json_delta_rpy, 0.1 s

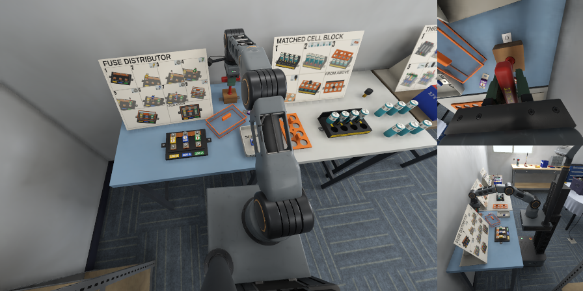R 669 58 116, -1 0 -100, 100 7 -1, 23. Base. Head -4 60. Camera 7 162 649, 50 -3 -87, -7 -100 0

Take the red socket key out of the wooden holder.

{"arm": {"grip": 0.00}}
